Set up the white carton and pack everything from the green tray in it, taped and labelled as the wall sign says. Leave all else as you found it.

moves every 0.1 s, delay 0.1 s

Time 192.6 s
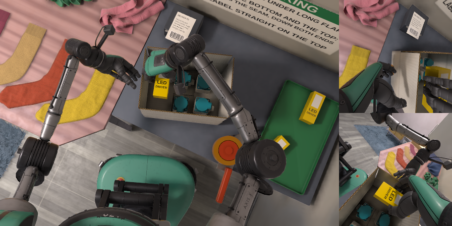C583 R489743302514598487401515507041t515517624i521574626m504573625r487572622l472590609e552696241 L465758306569538439501415448080t515501625i521406625m504406625r487405622l473404607e402724243

R501547499
R500545500
R500543500
R501541500e492512498
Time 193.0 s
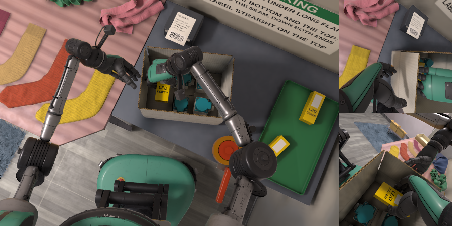C583 R489766303514598487401515507041t515517624i521574626m504573625r487572622l472590609e548706239 L465758306569538439501415447080t515501625i521406625m504406625r487405622l473404607e402724243

R500537499e491510499
R501534500e490510499
R500533500t500509498
R500531500
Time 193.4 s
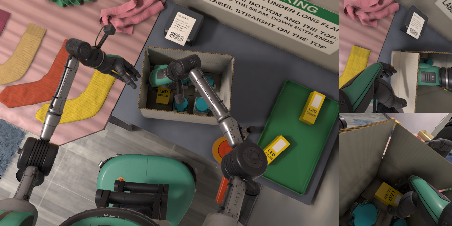C583 R490781303514598487401515507041t515517624i521574626m504573625r487572622l472590609e544710239 L465758306569538439501415447080t515501625i521406625m504406625r487405622l473404607e402724243

R500525499
R500517500
R500512500
R500508500
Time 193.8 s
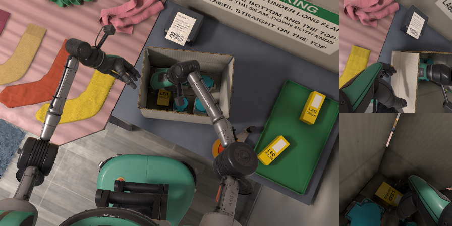C583 R490790303514598487401515507041t515517624i521574626m504573625r487572622l472590609e540713239 L465758306569538439501415447080t515501625i521406625m504406625r487405622l473404607e402724243

R500504500
hold
R501502499500500500500
hold
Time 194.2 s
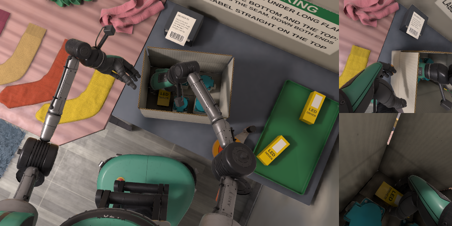C583 R490791303513598488401514507041t515516624i521573625m504573625r487571622l472590609e539713238 L465758306569538439501415447080t515501625i521406625m504406625r487405622l473404607e402724243

hold
R500500500500500500500
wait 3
R500500500500500500500
hold
Rt500509500
hold
Rt500508500m500499500r500499499
Rt500503500i500499500r500499500
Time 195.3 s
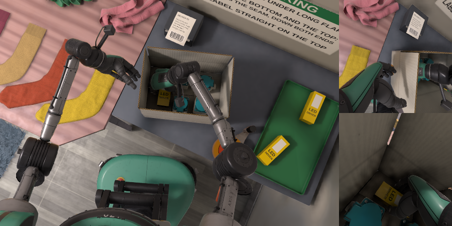C583 R490790303513598488401514507042t515516625i521573626m504573625r487571621l472590609e540713238 L465758306569538439501415447080t515501625i521406625m504406625r487405622l473404607e402724243

Rt500500499i500501500m500501500r500501500
Rt500499499l500501500
Rt500498499i500502500m500502500r500502500l500502499
Rt500498500i500503500m500503500r500503500l500503499
Rt500496500i500505500m500505500r500505500l500505498
Rt500495501i500508500m500508500r500510500l500506498
Rt500497501i500506500m500508500r500509500l500503499
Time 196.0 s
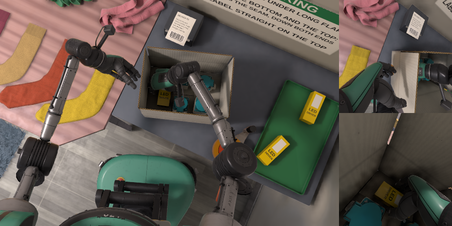C583 R490791303513598488401514507050t515512624i521578626m504577625r487576622l472593608e540713238 L465758306569538439501415447080t515501625i521406625m504406625r487405622l473404607e402724243

Rm500508500l500501500
R499498500t500501500m500506500l500498501
R499488500499500499500l500497501
R499474500l500496501
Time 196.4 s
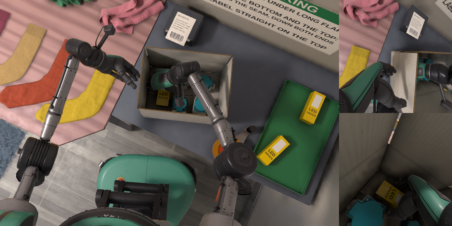C583 R490789303514598487401515507058t515510625i521583626m504584626r487584622l472593608e540713238 L465758306569538439501415448080t515501625i521406625m504406625r487405622l473404607e402724243

R499459500500500500500l500496501
R500450499m501502499l500496501
R500446499m501501499l500496501
R499446500l500496501
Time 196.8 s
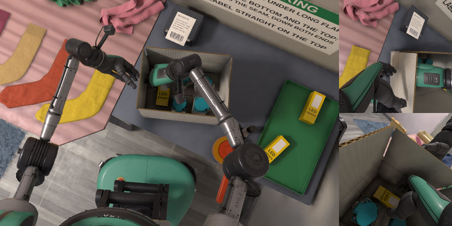C583 R490770302514598488401515507058t515511624i521583626m504585625r487584622l472588609e548707238 L465758306569538439501415448080t515501625i521406625m504406625r487405622l473404607e402724243

R499445500e512479505
R499445500m499500500l500499500e510478506
R500445499e508479505
R502446498499501501500m500498501e508481503
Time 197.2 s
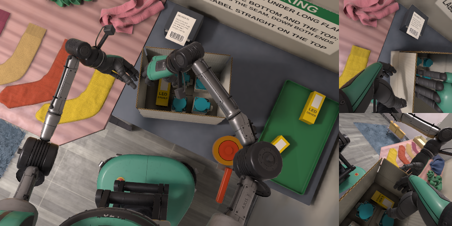C583 R489749302514598488401515507058t515511624i521583626m504585625r487584622l472586609e552701240 L465758306569538439501415448080t515501625i521406625m504406625r487405622l473404607e402724243

R514451492500505503500
R527459484500510505500
R538467478500512506500m500499500
R544475477499512506500
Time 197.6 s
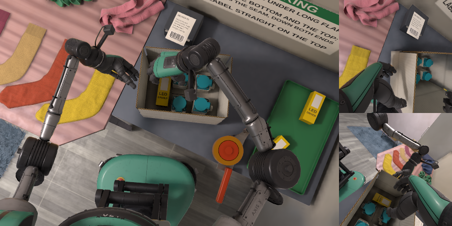C583 R499728296506599487402508519057t515511624i521583626m504583626r487584622l472586609e565694232 L465758306569538439501415448080t515501625i521406625m504406625r487405622l473404607e402724243

R548483477499511505500
R550490477499510504500
R550497477499510503500
R551503477498509502500e526484455
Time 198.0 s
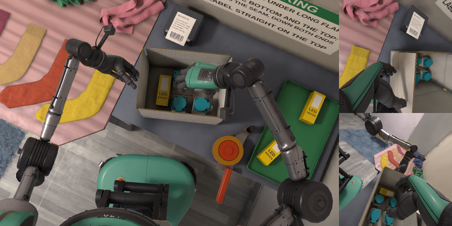C583 R519723287498599487406502534057t515511624i521583626m504583625r487584622l472586609e580690214 L465758306569538439501415448080t515501625i521406625m504406625r487405622l473404607e402724243

R551507478498508502500
R550510478498508502500
R548514478498508501500
R548517479499507500500
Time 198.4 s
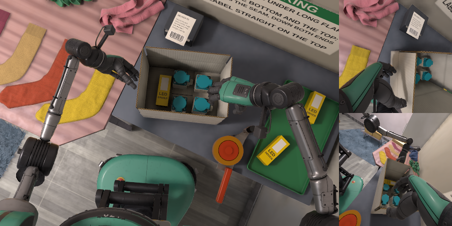C583 R541727277493599485411501545057t515511624i521583626m504583625r487584622l472586609e587682196 L465758306569538439501415447080t515501625i521406625m504406625r487405622l473404607e402724243

R546520479499507499500
R545523479498507499500
R544526479498507499500
R542529479499506498500
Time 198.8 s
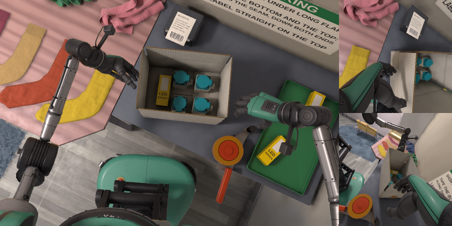C583 R560737268492598484416502554057t515511624i521583626m504583625r487584622l472586609e589674184 L465758306569538439501415447080t515501625i521406625m504406625r487405622l473404607e402724243

R540531479499506498500
R538533479499506498500
R535536479499507497500
R532539480498506496500
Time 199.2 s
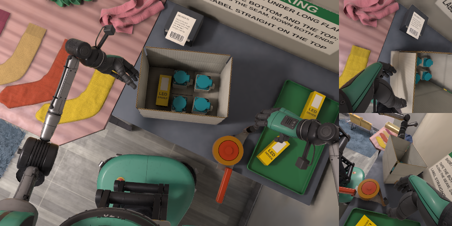C583 R576752260494598483422506562057t515511624i521583626m504583625r487584622l472586609e589670180 L465758306569538439501415447080t515501625i521406625m504406625r487405622l473404607e402724243

R528542480498506496500
R524544480499506495500
R520546481500506495500
R516546482499505495500
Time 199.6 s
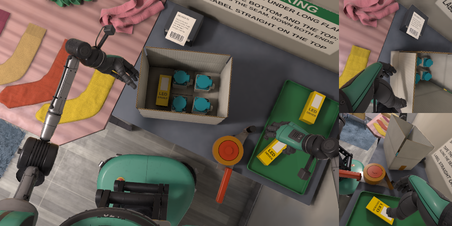C583 R587770251498598482428511569057t515511624i521583626m504583625r487584622l472586609e589673181 L465758306569538439501415447080t515501625i521406625m504406625r487405622l473404607e402724243

R510532487499503496500
R504513494
hold
hold
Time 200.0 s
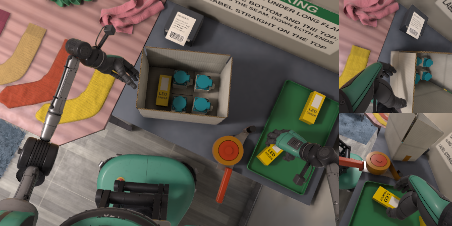C583 R590779248501598481430514570057t515511624i521583626m504583625r487584622l472586609e589675182 L465758306569538439501415447080t515501625i521406625m504406625r487405622l473404607e402724243

hold
hold
R500510501
R500521501
R500523500500501500500
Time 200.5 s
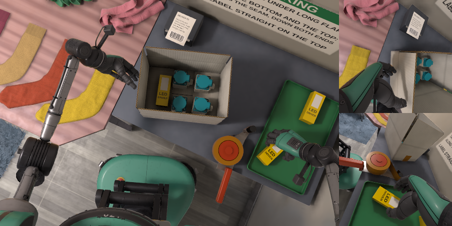C583 R590782248501598481430514570057t515511624i521583626m504583625r487584622l472586609e589679183 L465758306569538439501415447080t515501625i521406625m504406625r487405622l473404607e402724243

R501519500
R501516500
R500513500
R500508500
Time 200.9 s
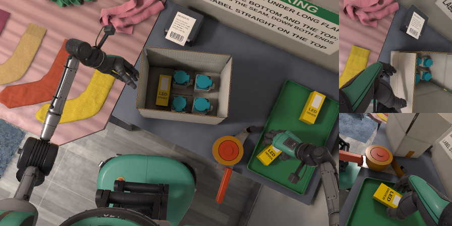C583 R590790248500598481431514571057t515511624i521583626m504583625r487584622l472586609e588684185 L465758306569538439501415447080t515501625i521406625m504406625r487405622l473404607e402724243

hold
hold
hold
Rt500505500i500495500m500495500r500495500l500495500
hold
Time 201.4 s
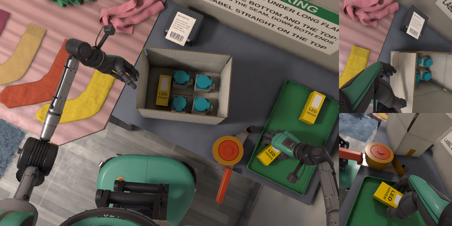C583 R591791248501598481431514571056t515511624i521582626m504582625r487583622l472584609e588684186 L465758306569538439501415447080t515501625i521406625m504406625r487405622l473404607e402724243

Ri500495500m500495500r500495500l500496500
Rt500504500i500495500m500495500r500495500l500496500
Rt500504500i500495500m500495500r500495500l500496500
Rt500504500i500495500m500495500r500495500l500496500
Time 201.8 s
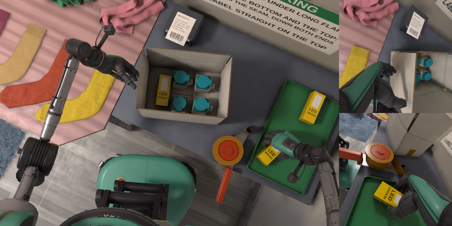C583 R591791248501598481431514571044t515516625i521575626m504575626r487576622l472578609e588684186 L465758306569538439501415447080t515501625i521406625m504406625r487405622l473404607e402724243

Rt500499500i500499500m500495500r500495500l500496500
Rt500504499i500498499m500499499r500495500l500494500
Rt500509499i500496499
Rt500511498i500496499r500499500
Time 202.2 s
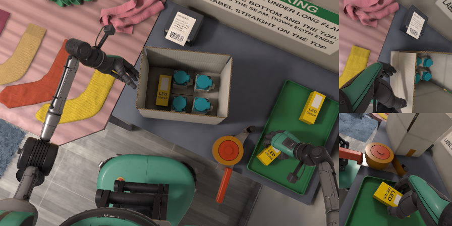C583 R591791248501598481431514571043t516516624i521574625m504574625r487572622l472572609e588684186 L465758306569538439501415447080t515501625i521406625m504406625r487405622l473404607e402724243

R499496500t500510499i500495500m500499500r500499500l500498500
R499491499m500498500r500498499
R500484500
R500477500
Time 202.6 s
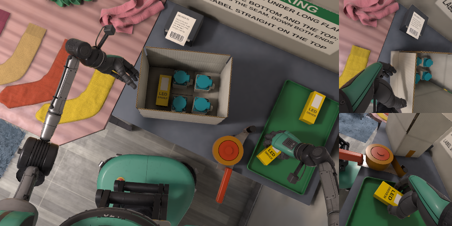C583 R590788248501598481431514571041t516517624i521574626m504574625r487572622l472570609e589682184 L465758306569538439501415447080t515501625i521406625m504406625r487405622l473404607e402724243

R500472500i500495499r501499500
R500470500
R500477500
R500489500
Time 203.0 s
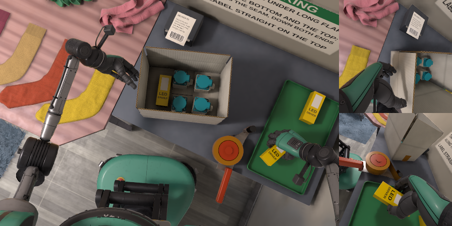C583 R590777248501598481431514571041t516517624i521574626m504574625r488573622l472570609e589674181 L465758306569538439501415447080t515501625i521406625m504406625r487405622l473404607e402724243

hold
hold
hold
hold
R487481508500495500500
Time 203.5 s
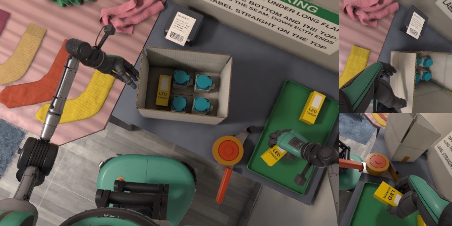C583 R590776248501598481431514571041t516517624i521574626m504574625r488573622l472570609e589674181 L465758306569538439501415447080t515501625i521406625m504406625r487405622l473404607e402724243

R475463516499491500500
R469455520499490499500
R468457519499491499500
R466459519500491500500
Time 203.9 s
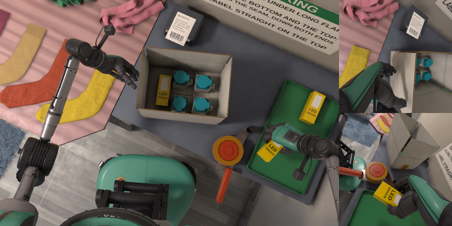C583 R582764253503598480424515564041t516517624i521574626m504574625r488572622l472570609e589670180 L465758306569538439501415447080t515501625i521406625m504406625r487405622l473404607e402724243

R465460519500491501500
R463462520499492501500
R462463521499492500500
R460465521500492500500
